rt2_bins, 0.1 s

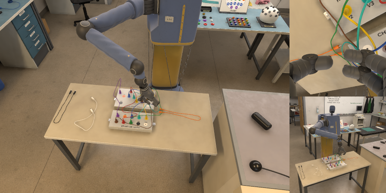R 734 -186 153, -4 31 -95, -67 -72 -20, 16, tips 0 -20 159, 15 19 160, -15 19 159. Base. Camera 1591 -227 1249, -64 -1 -77, -1 100 0

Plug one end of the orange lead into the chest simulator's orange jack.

0 125 133 128 121 121 162 227 128 128 128 128 128 128 128 128 128 128 128 128
